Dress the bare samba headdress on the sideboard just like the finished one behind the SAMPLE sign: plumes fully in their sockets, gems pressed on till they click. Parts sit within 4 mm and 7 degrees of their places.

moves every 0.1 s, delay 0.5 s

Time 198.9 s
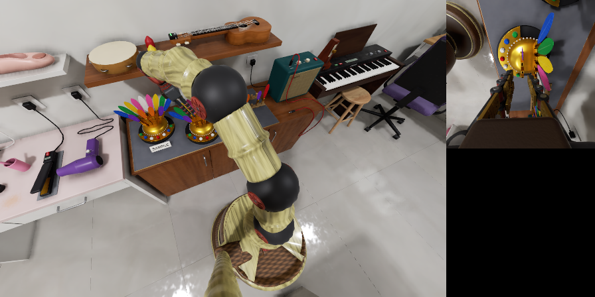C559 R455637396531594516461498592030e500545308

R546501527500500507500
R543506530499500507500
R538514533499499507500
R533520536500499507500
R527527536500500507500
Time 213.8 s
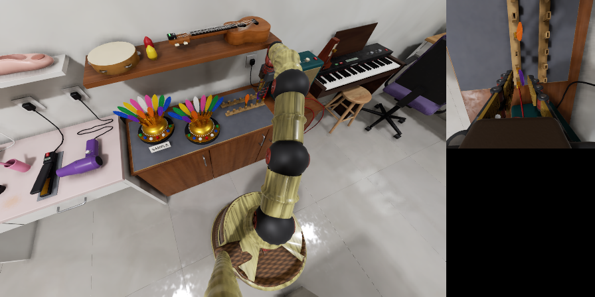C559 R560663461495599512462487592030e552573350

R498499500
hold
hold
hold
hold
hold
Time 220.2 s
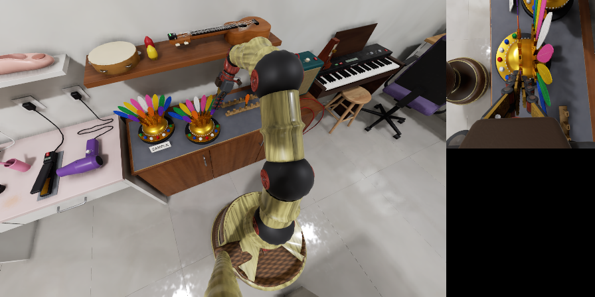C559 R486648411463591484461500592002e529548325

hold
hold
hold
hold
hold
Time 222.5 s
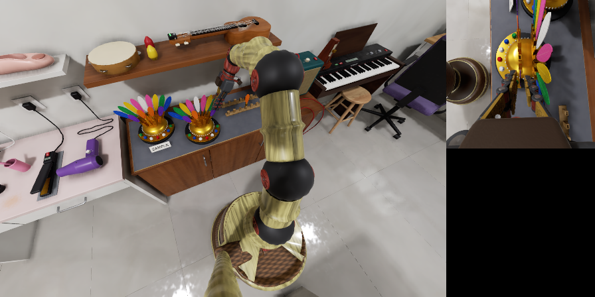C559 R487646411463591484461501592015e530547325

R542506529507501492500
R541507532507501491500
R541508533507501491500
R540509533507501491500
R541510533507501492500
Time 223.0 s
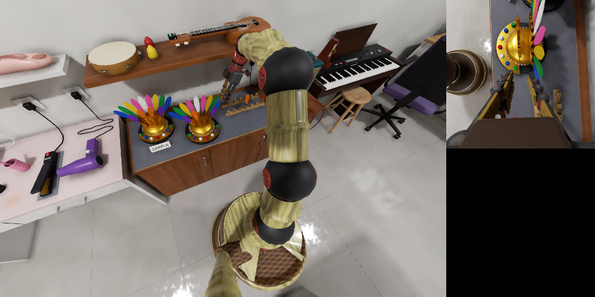C559 R500640417468594489461498592030e533546324

R539511533507501492500
R538513532507501492500
R533514530507500492500
R524517523506500493500
R515520516
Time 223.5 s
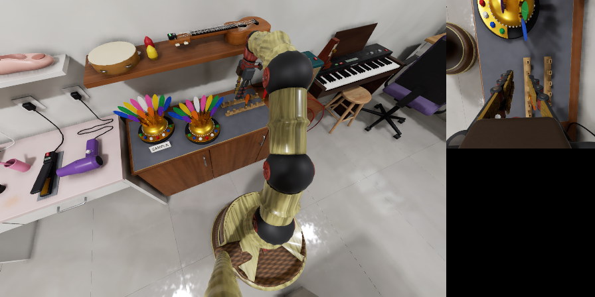C559 R521644435482598501462492592030e538551331

R506521508502501498500
R501519504
R498516501501500499500
R498513500
hold
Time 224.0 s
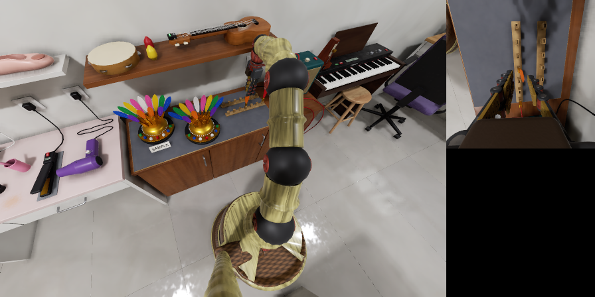C559 R538653450494599511461488591030e541559339

R499501499
hold
hold
hold
hold
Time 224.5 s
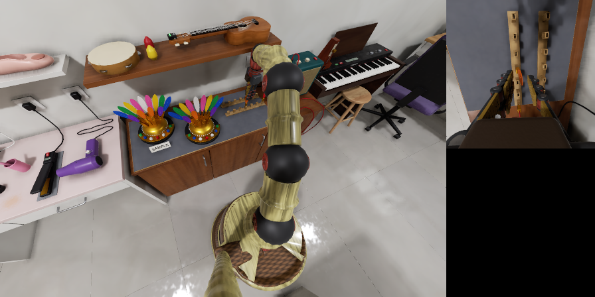C559 R539663452496599512461488591030e542564343

R499498498
hold
hold
hold
R499498499500500500470
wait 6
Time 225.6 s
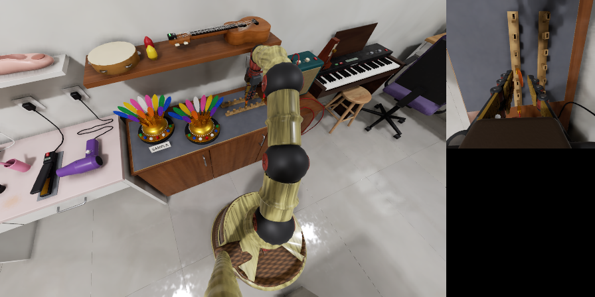C559 R538663452496599512461488591030e541564343

hold
hold
hold
hold
hold
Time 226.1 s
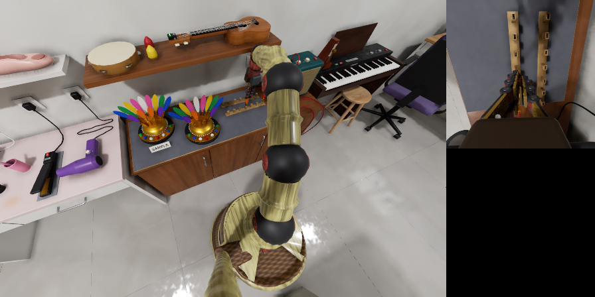C559 R538663452496599512461488591005e541564343

R499490501
R499483501
R499476501
R498474501
R495471495
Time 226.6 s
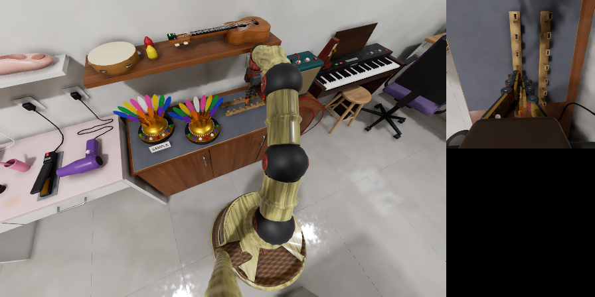C559 R538663452496599510461490592003e541565344

R490472487502500501500
R481475474499500501500
R472479467497500501500
R465482463496500501500
R463484462495499502500
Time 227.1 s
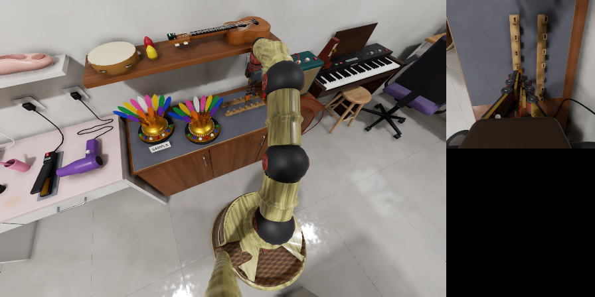C559 R538653451496599511461488591002e541561340

R462484463495499502500
R462484463495500502500
R461484463495500501500
R461485463495500501500
R461486464495500502500
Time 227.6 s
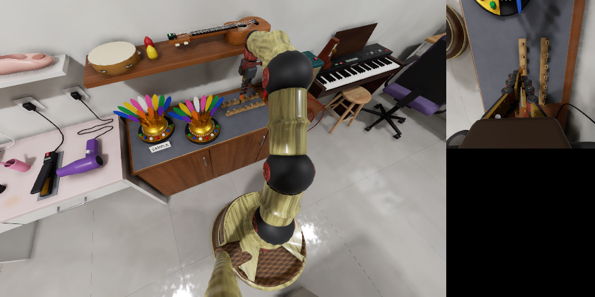C559 R524642435494600508461490592002e536549328

R461487465494500502500
R459487468495499502500
R456488472496499502500
R455491482497500502500
R457494493498500503500
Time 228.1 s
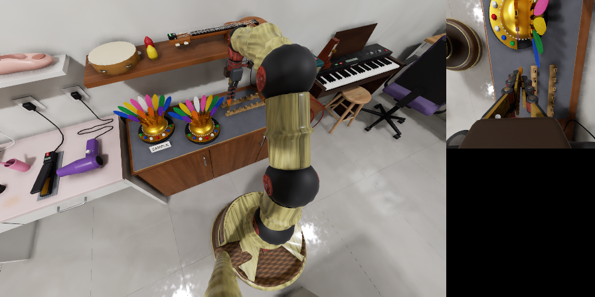C559 R505636418492600502461496592002e531542318

R465503500
R475510503
R486513502
R495512500
R500507499
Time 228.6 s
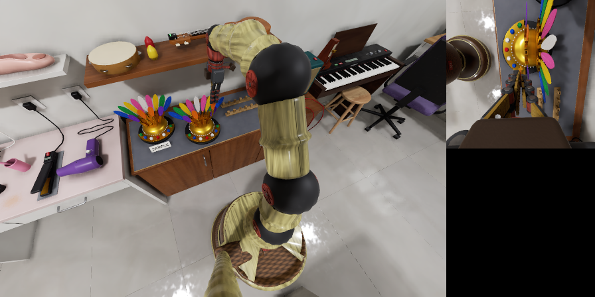C559 R483630405490599495461500592002e524538311

hold
hold
hold
hold
R502499499
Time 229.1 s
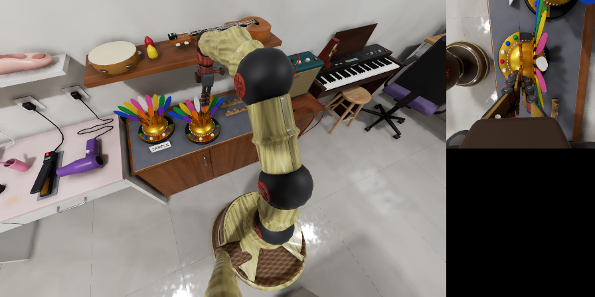C559 R473636405488599494461501592002e519541314

R503499500
hold
hold
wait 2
R501500499
R500502499
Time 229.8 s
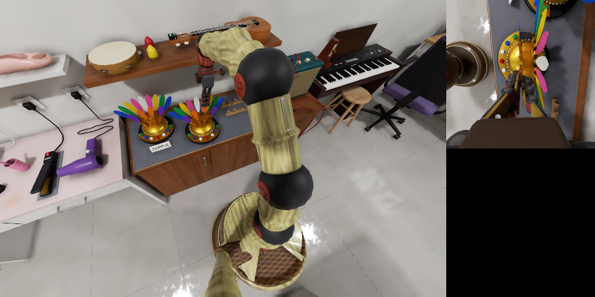C559 R473637405488599495461500592002e519542315

R500504499
R500504499
R500504499
R500503499
R501503499
R501503499
R501503499
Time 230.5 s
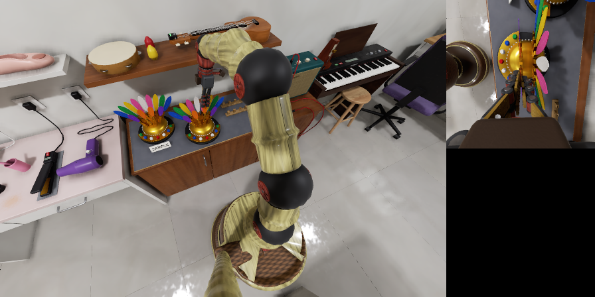C559 R473639405488599494461500592002e519542315

R500503499
R500503499
R501504499
R501504500
R501503500
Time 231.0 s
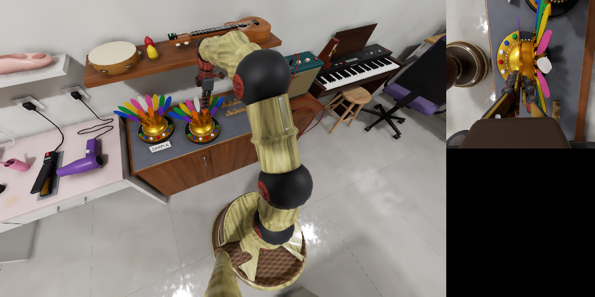C559 R473641405488599495461500592002e519543316

R501503499
R501504499
R501504499
R501504499
R501504499
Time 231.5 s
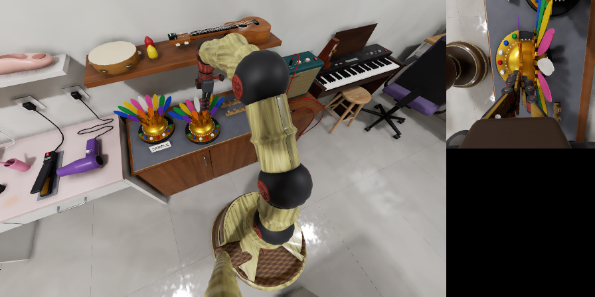C559 R472644405488599494461500592002e518543316

R501499500
R501499499
hold
hold
hold
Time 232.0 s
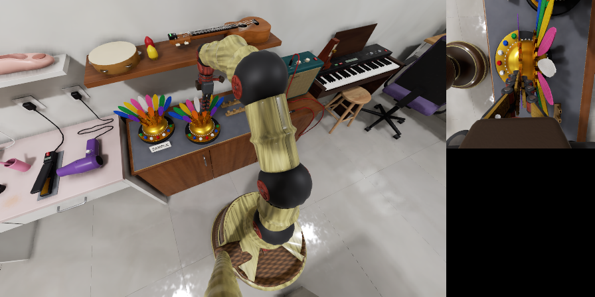C559 R472646405488599495461500592002e518544317

hold
R501499499500500500510
R501499499500500500509
R501498499
hold
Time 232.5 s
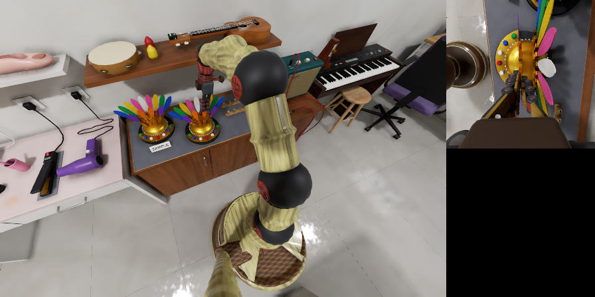C559 R472646405488599495461500592002e518544317

hold
hold
hold
hold
hold
hold
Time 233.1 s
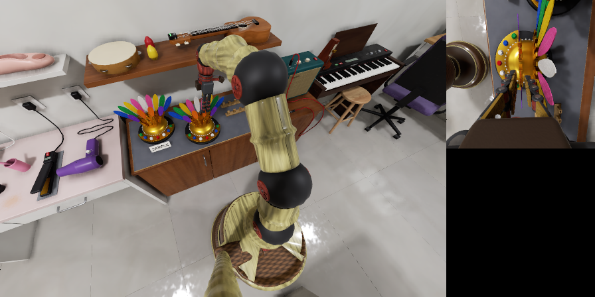C559 R472646405488599494461500592016e518544317

R502492500
R503485500
R504478500
R504476500501500500500
R502470498502500497500
R499466495502500494540
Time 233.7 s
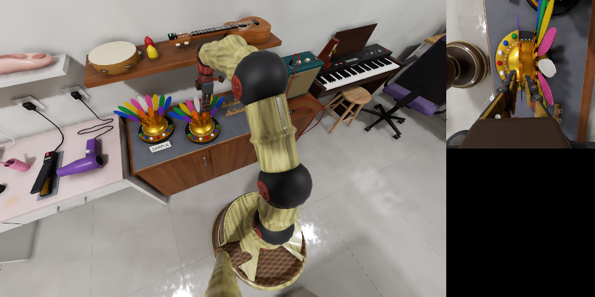C559 R472645405488599494461500592015e518544316

R493462490504500489540
R489462486506500486540
R487462484507500484540
R488464484506501484540
R489469487506501485540
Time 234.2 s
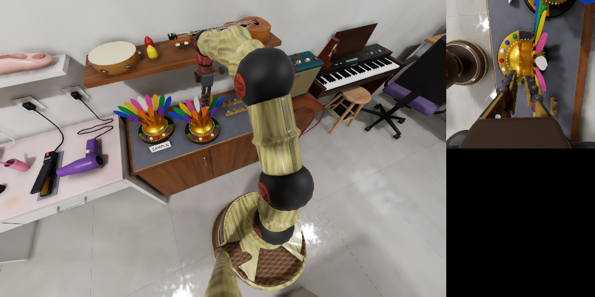C559 R473633405491599497461499592015e519541313

R491474489505500487540
R494480492503500491540
R497486494502500494540
R500494497501500497540
R501497498500500499535
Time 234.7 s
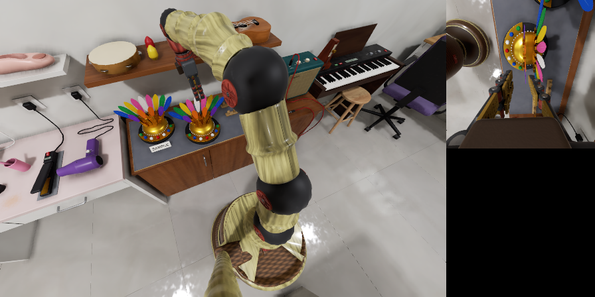C559 R467614398516598508462499592038e513537305

hold
hold
hold
hold
hold
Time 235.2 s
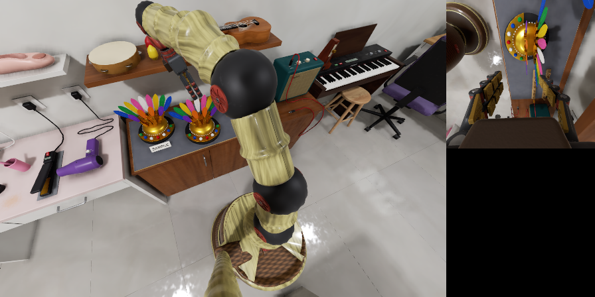C559 R464607395529595512461500592087e508537303

hold
hold
hold
hold
hold
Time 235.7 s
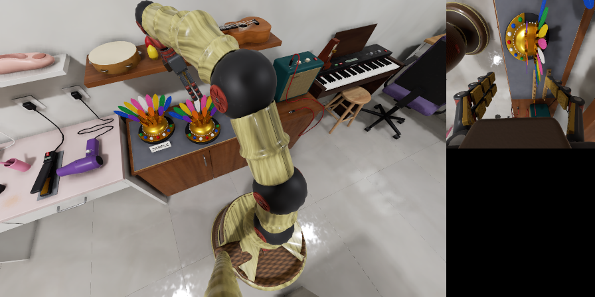C559 R464607395529595512461500592104e508537303

hold
hold
hold
hold
hold
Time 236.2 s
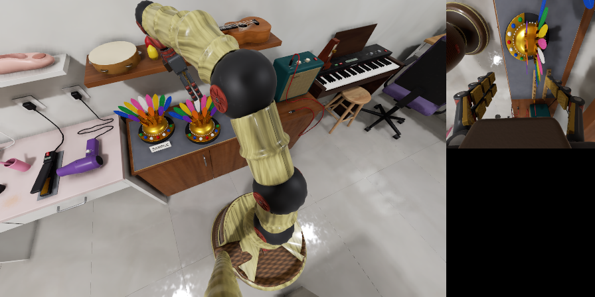C559 R464607395529595512461500592104e508537303

done
